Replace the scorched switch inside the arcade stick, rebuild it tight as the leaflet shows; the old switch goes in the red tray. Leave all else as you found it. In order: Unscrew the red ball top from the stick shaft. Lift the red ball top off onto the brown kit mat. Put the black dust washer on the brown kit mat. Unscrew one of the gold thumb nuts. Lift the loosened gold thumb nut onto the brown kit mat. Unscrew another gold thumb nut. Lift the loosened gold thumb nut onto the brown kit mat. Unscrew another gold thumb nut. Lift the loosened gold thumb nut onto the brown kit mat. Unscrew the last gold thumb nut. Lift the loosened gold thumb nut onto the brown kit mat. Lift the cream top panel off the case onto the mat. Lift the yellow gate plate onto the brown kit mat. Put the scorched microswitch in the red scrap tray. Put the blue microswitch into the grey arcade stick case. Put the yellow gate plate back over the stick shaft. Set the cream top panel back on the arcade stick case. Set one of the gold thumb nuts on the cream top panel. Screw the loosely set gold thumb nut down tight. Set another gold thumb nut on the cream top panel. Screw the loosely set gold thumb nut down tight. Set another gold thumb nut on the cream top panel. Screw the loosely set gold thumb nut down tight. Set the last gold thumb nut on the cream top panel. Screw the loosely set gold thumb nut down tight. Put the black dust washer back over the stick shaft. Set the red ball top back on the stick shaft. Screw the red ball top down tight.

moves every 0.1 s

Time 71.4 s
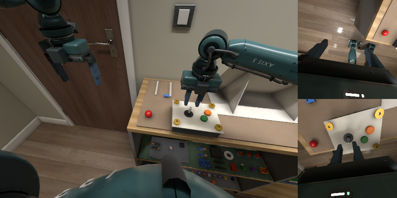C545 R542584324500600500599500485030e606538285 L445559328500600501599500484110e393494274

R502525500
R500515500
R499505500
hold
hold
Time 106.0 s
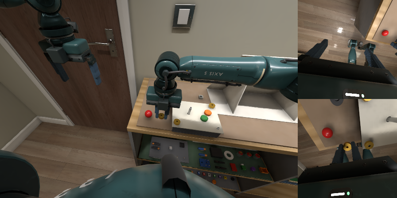C545 R513594318500600500599500485023e585535296 L445559328500600501599500484110e393494274

R501530500
R500527500
R500520500
R500512500
R500506499
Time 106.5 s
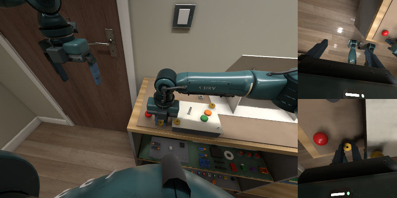C545 R513607318500600500599500485023e585542296 L445559328500600501599500484110e393494274

R500502500500500500515
R500500500500500500510
hold
hold
hold
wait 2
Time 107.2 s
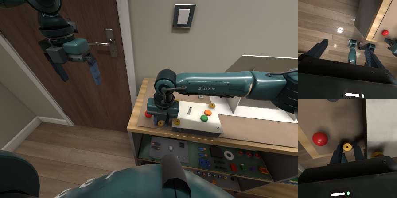C545 R513607318500600500599500485031e585542296 L445559328500600501599500484110e393494274

hold
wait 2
R500487500
R500473500
R501464501500504499500
R502462503500510499500
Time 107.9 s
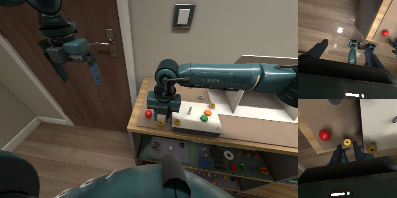C545 R513599318500600500599500484033e585537296 L445559328500600501599500484110e393494274

R504471506500526500500
R508485509500541500500e505488497
R509494510500548500500e505490497
R509498510500550500500
R509500510500551500500
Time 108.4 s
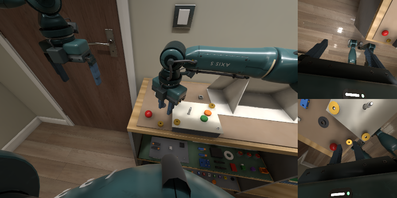C545 R517588323500600500561500421033e587531294 L445559328500600501599500484110e393494274

R509500510500551500500
R509500511500551500500
R509499511500550499500
R509499510500550499500
R509499510500551500500
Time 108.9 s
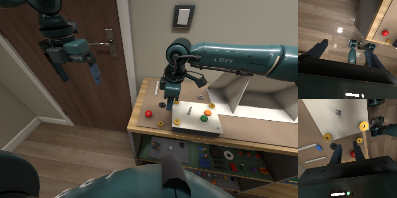C545 R522588328500600500469500405033e589530293 L445559328500600501599500484110e393494274

R510500510500551500500
R510500510500550500500e502494498
R509499510500550500500
R509499511500551499500
R509499511500551499500
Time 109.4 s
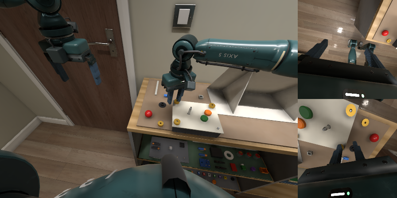C545 R527588334500600500407500463033e590527292 L445559328500600501599500484110e393494274

R509500510500550500500
R509500510500548500500
R508501509500545499500
R506506507500535499500
R504510504500523500500
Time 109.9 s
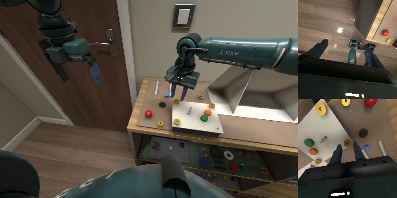C545 R532589339500600500416500554033e590527292 L445559328500600501599500484110e393494274

R502508502500511500500
hold
hold
R500500500500500500500
R500500500500502500503
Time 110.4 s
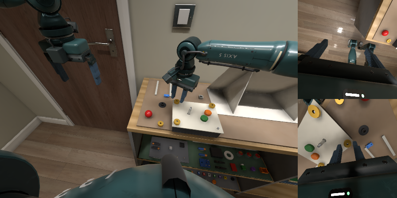C545 R532591340500600500422500563033e590528292 L445559328500600501599500484110e393494274

R500502500500509500500
R499504500500517500496
R499507500500517500500
R500509500500513500500
R500508500500507500500
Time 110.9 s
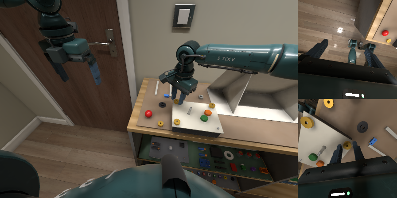C545 R532593340500600500439500579032e590529293 L445559328500600501599500484110e393494274

R500506500500502500482
hold
hold
hold
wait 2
R500501500500477500500e500499500
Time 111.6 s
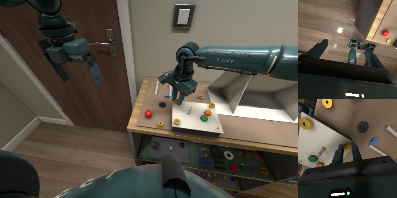C545 R532595340500600500437500578024e590529293 L445559328500600501599500484110e393494274

R500501500500455500500
R500501500500448501500
R500501501500447501500
R500501501500447501500
R500501501500447501500
